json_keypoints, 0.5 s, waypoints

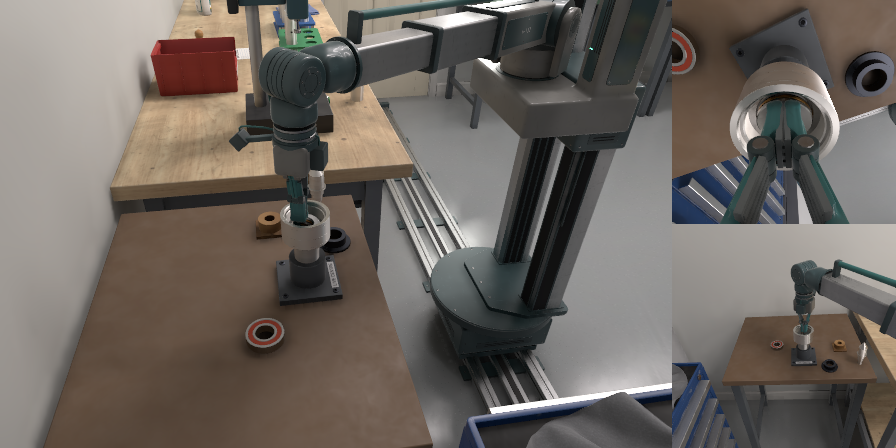R 710 549 153, 0 0 -100, -38 -93 0, 0. Camera 753 1239 628, -12 -80 -59, -99 15 0
{"arm": {"points": [709.4, 548.6, 273.0, 713.5, 558.0, 153.0, 706.0, 539.5, 152.9]}}

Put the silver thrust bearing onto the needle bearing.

{"arm": {"points": [717.1, 545.4, 266.7, 721.0, 554.6, 146.7, 713.5, 536.0, 146.7]}}
